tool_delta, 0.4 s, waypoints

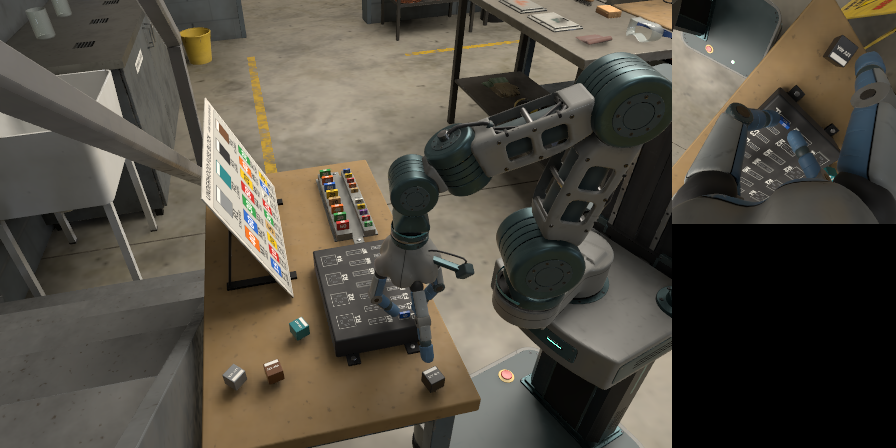R 92 668 603, 0 100 0, -98 0 -20, 22, tips 0 -21 157, 113 0 147, 0 20 157, -113 0 147. Base. Camera 745, -3 62 79, 100 5 0

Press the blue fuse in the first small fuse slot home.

R500501494501500499488t500507501i511500491m500494501r489500491
